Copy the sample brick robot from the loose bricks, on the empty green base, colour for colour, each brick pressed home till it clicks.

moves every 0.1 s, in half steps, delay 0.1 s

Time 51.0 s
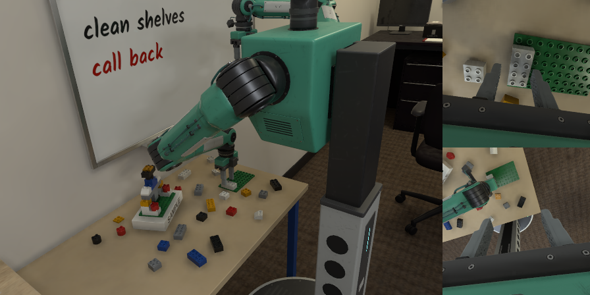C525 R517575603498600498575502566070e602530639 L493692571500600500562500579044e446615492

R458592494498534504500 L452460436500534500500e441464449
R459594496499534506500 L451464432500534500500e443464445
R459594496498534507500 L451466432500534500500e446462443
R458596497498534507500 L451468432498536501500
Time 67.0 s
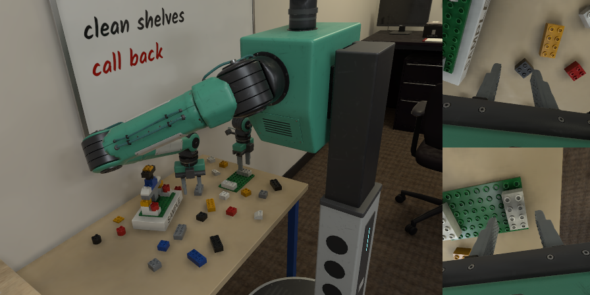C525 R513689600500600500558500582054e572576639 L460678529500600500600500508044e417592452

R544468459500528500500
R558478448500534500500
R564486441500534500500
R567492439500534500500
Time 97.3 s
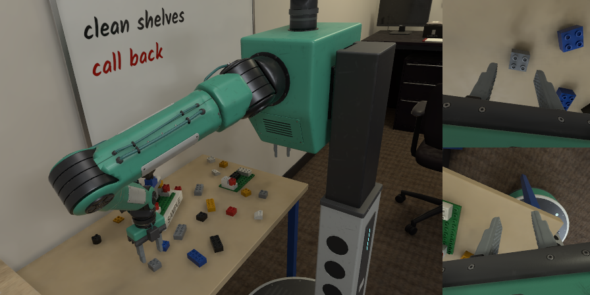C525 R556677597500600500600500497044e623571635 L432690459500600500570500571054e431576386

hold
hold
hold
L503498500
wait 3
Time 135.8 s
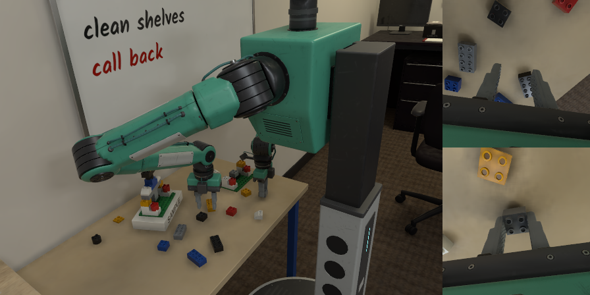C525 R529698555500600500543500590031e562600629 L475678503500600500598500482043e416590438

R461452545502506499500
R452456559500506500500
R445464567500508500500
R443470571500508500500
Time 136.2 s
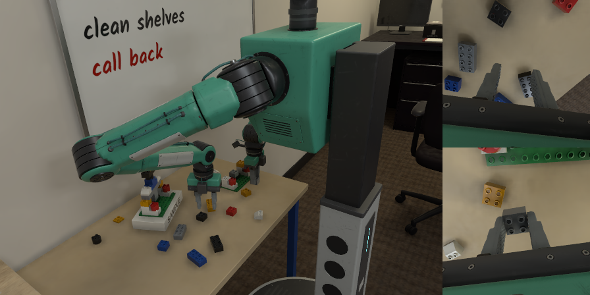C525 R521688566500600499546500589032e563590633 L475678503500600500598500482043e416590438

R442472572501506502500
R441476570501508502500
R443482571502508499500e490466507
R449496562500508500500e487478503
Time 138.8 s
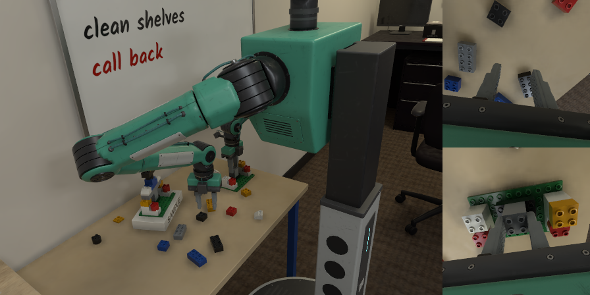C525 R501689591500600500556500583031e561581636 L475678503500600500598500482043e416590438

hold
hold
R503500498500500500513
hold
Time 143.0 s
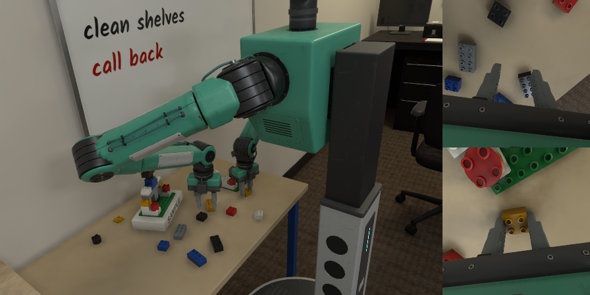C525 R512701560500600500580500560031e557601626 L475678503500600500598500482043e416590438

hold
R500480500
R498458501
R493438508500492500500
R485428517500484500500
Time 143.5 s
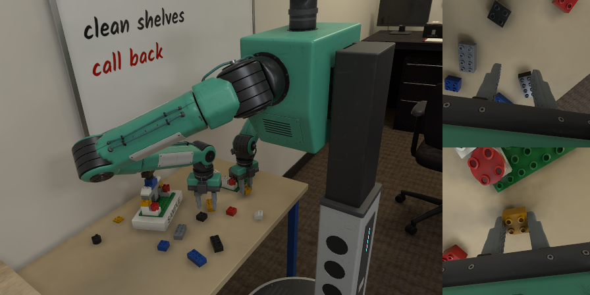C525 R512696560500600500580500560031e557599628 L475678503500600500598500482043e416590438

R467434530500482500500
R452448542500482500500
R437466553500480500500
R434484555500480500500e472460503
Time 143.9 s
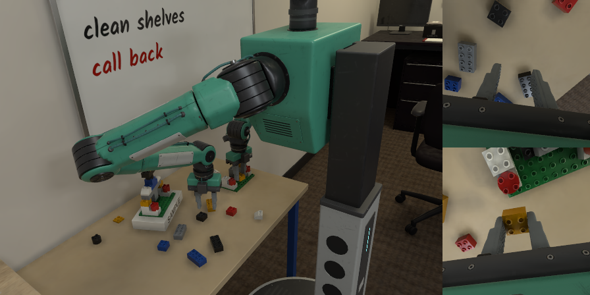C525 R505683566500600500572500570031e555588632 L475678503500600500598500482043e416590438

R442504546500482500500
R458520534501482502500
R479526519501484502500
R495522504501488502500
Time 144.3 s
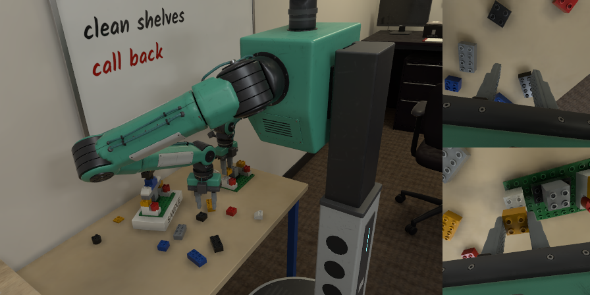C525 R492683577500600500561500580031e550582632 L475678503500600500598500482043e416590438

R502512499
R502502499500498500500
R503498500
hold
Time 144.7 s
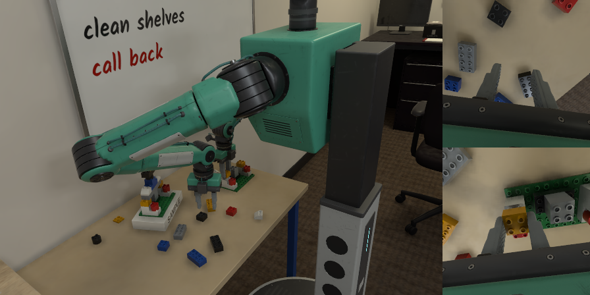C525 R492686577500600500556500583031e549584631 L475678503500600500598500482043e416590438

hold
hold
R502504499
R502508499
R502508499
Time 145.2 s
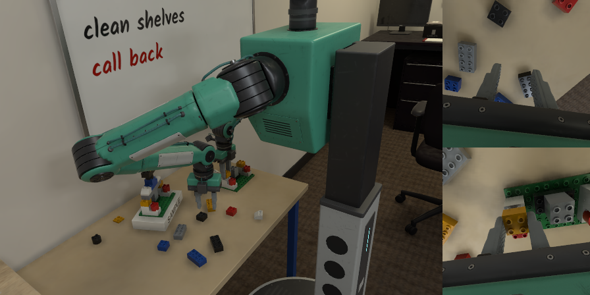C525 R492687577500600500556500583031e549584631 L475678503500600500598500482043e416590438

R500504500
R500504500
R502504499
R502508499
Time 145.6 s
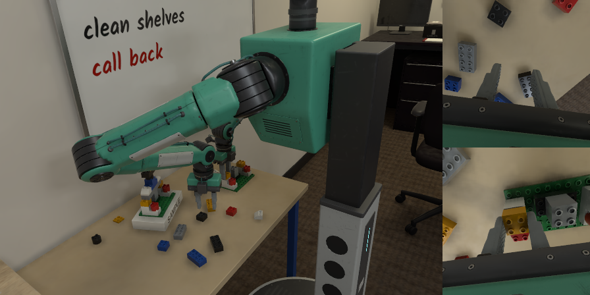C525 R491688577500600500556500583031e549585631 L475678503500600500598500482043e416590438

R502512499
R502514499
R502514499
hold
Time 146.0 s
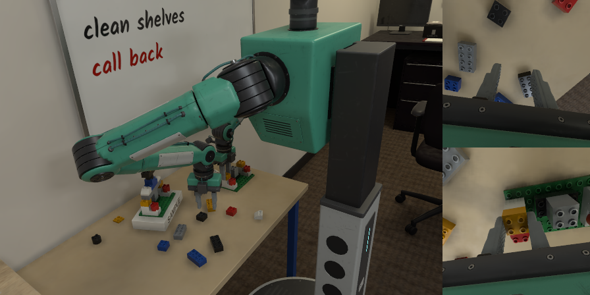C525 R491689577500600500556500583031e549586630 L475678503500600500598500482043e416590438

hold
R502506499
R502500499
hold
hold
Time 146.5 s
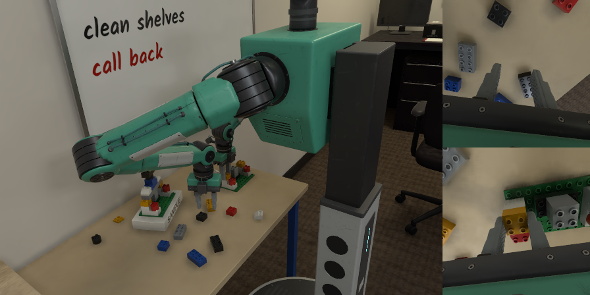C525 R491689577500600500556500583031e549586630 L475678503500600500598500482043e416590438

hold
R504500499500500500513
hold
hold
R502498499
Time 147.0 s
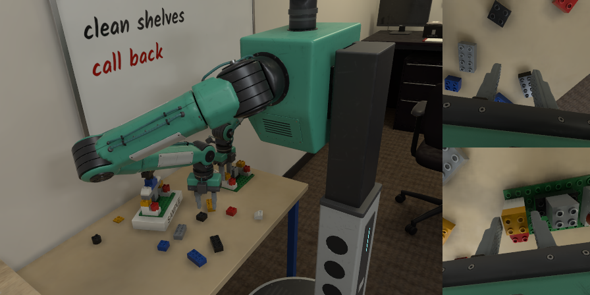C525 R492690577500600500556500583044e549586630 L475678503500600500598500482043e416590438

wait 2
R502486499
R502472499500504500500
R499460498500516500500
R493452498500530500500
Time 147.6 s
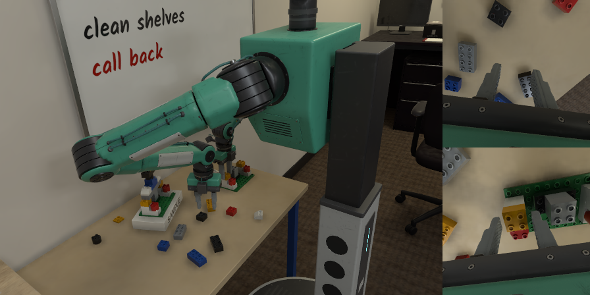C525 R492687577500600500557500582044e549584631 L475678503500600500598500482043e416590438

R481452495500536500500
R469462489500538500510
R457476483500538500500
R451492482500538500500
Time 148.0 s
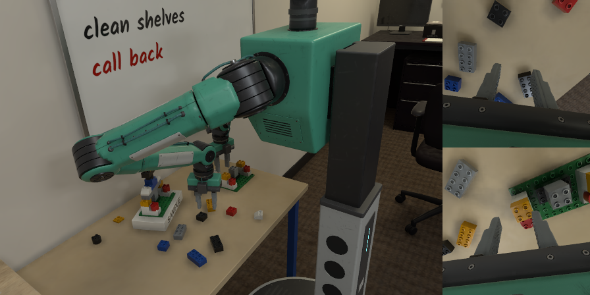C525 R487677576500600500576500565053e549582631 L475678503500600500598500482043e416590438

R449506483500538500500
R449514483500538500500
R451518482500536500500
R452522484500536500500
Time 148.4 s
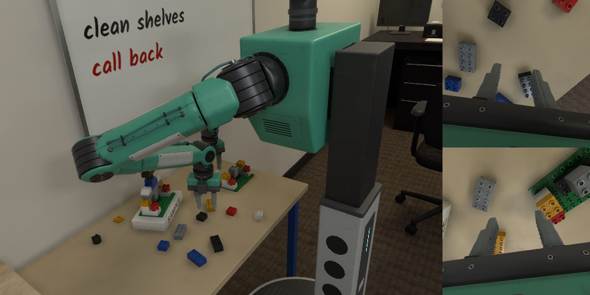C525 R476678573500600500591500541054e541586626 L475678503500600500598500482043e416590438

R455526484500538500500
R458530484501538502500
R467534487501538502500
R476532491501536502500
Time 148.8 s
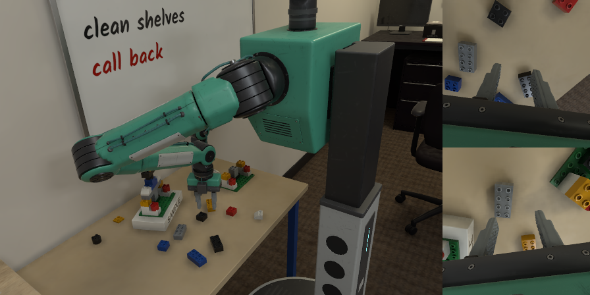C525 R466684569501600500599499513054e534593619 L475678503500600500598500482043e416590438

R486528495500530500500
R496520498498524501500
R502510499500514503500
hold
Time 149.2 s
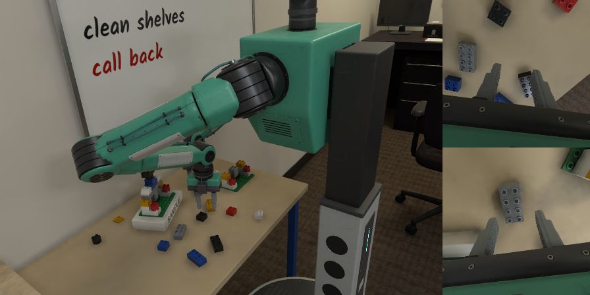C525 R462691568500600500599499488054e532598615 L475678503500600500598500482043e416590438

R502498499
hold
R500500500
R499506506
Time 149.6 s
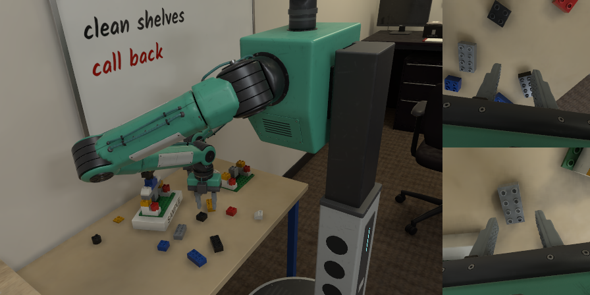C525 R462691568500600500599500488054e532598615 L475678503500600500598500482043e416590438

R498514511
R500520513500498500500
R498524511
R499528506
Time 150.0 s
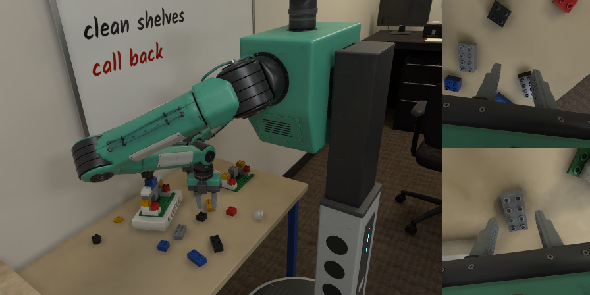C525 R461695570500600500599500489054e532600614 L475678503500600500598500482043e416590438

R501528502
R503518500
R503510500
hold
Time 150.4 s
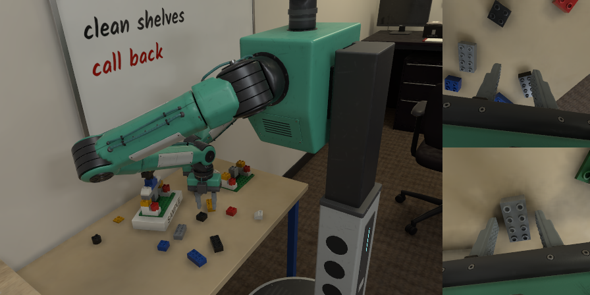C525 R461700571500600500599500489054e532602612 L475678503500600500598500482043e416590438

hold
R502498499500500500460
R502498499500500500460
R502498499500500500460
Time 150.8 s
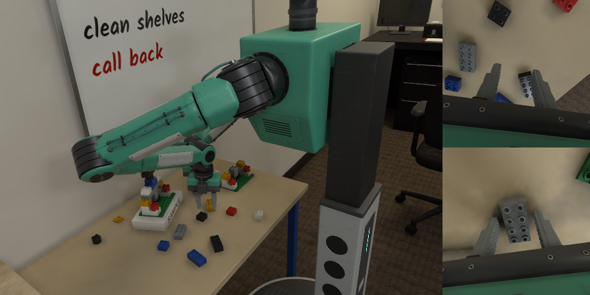C525 R461700571500600500599500489040e532603611 L475678503500600500598500482043e416590438

R503498500500500500469
hold
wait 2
R504476502500508500500e500484510
R512452506500516500500
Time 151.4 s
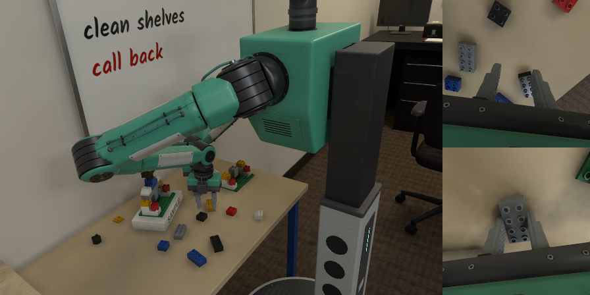C525 R461700571500600500599500488031e532603611 L475678503500600500598500482043e416590438

R531434517500520500500
R551430531500520500500
R570438542500518500500
R580450549499518498500
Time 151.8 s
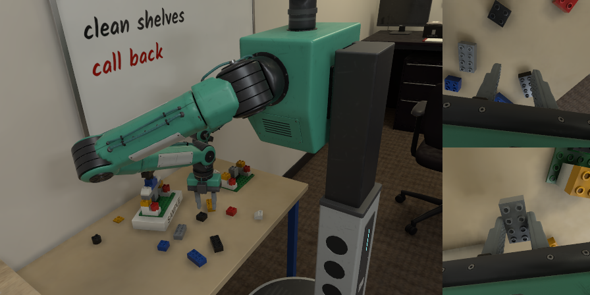C525 R469686575499600500597501474031e538595620 L475678503500600500598500482043e416590438

R588462553499520498500
R592470555499520498500
R594476557500520500500
R592482555502520499500
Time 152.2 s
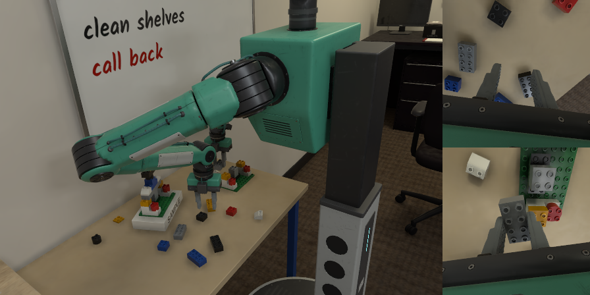C525 R488678587500600500592500460031e557589632 L475678503500600500598500482043e416590438

R582496548500518497500
R565510539499518498500
R537520522500516500500
R515522506500512500500
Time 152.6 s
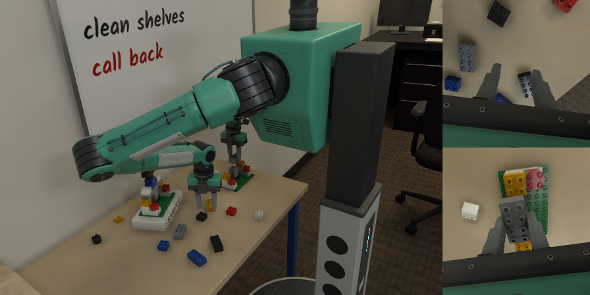C525 R504679597500600500585500447031e576586637 L475678503500600500598500482043e416590438

R504514499502508499500
R500504497e490498500
hold
hold
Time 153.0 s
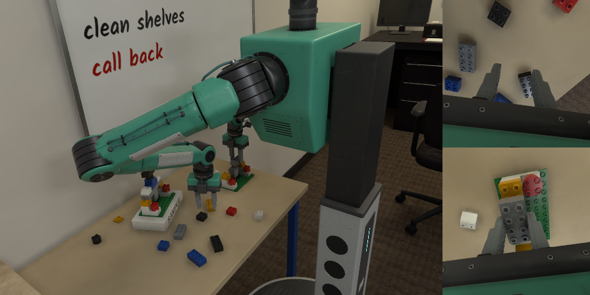C525 R505681597500600500582500443031e577587637 L475678503500600500598500482043e416590438

R502502499
R502506499
R502506499
R500504500
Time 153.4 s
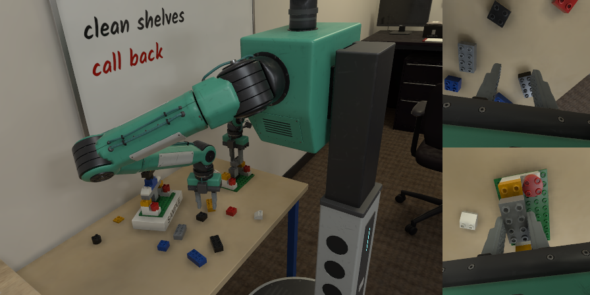C525 R505682597500600500583500444031e577587637 L475678503500600500598500482043e416590438

R500504500
R502506499
R502508499
R502512499
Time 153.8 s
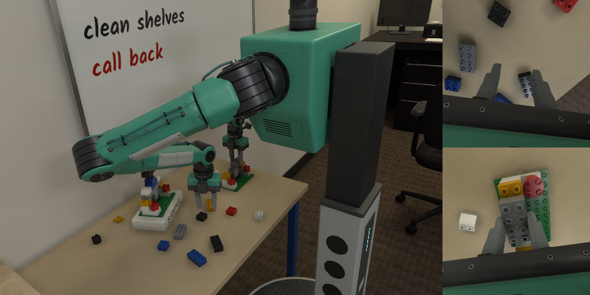C525 R505684597500600500583500444031e577588637 L475678503500600500598500482043e416590438

R502516499
R502518499
R502518499
R502516499
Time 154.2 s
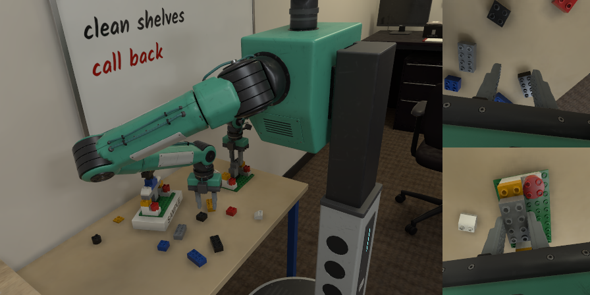C525 R505684597500600500583500444031e577588636 L475677503500600500598500482043e416590438

R502508499
R502500499
R502498499
hold
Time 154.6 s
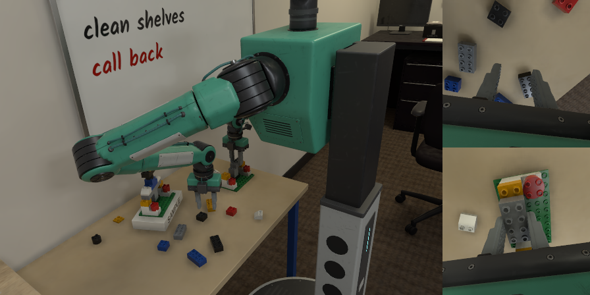C525 R504684597500600500583500444031e577588637 L475678503500600500598500482043e416590438

hold
hold
hold
hold
R502498499500500500513
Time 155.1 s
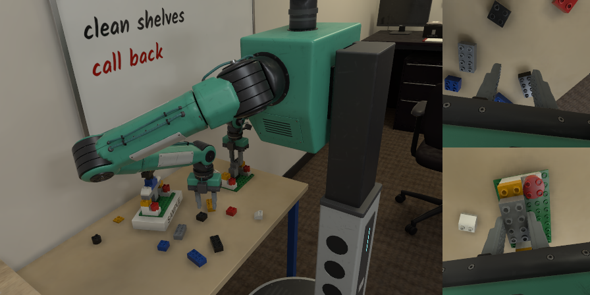C525 R504684597500600501583500444031e577588637 L475677503500600500598500482043e416590438

hold
hold
hold
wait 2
R503476500 L482504496500500500510
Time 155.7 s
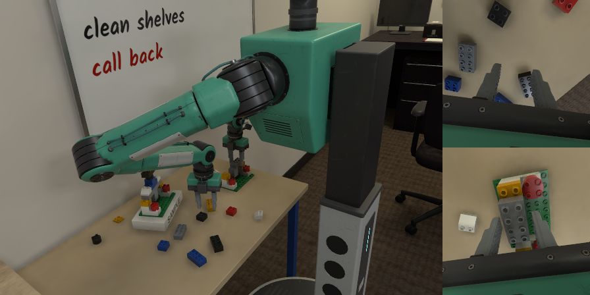C525 R505684597500600500583500444044e577588637 L475678503500600500598500482043e416590438

R504454509500502500500 L458510492
R505442536500510500500 L433518488
R509438561500518500500 L416526486
R511440580500522500500 L413536485
